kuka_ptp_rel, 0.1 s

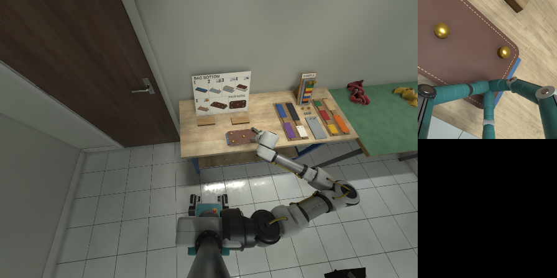R joints 79 75 -82 135 52 -80 138, 571 -344 887, 48 -12 -87, 19 -95 24, 0, tips 0 -3 199, 5 4 200, -5 5 199. Torso joints 277. Base. Camera 122 -7 1781, 44 1 -90, 1 -100 0

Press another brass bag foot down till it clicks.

PTP_REL {A1 0.69, A2 -1.05, A3 0.56, A4 0.21, A5 0.97, A6 -1.13, A7 -0.15}
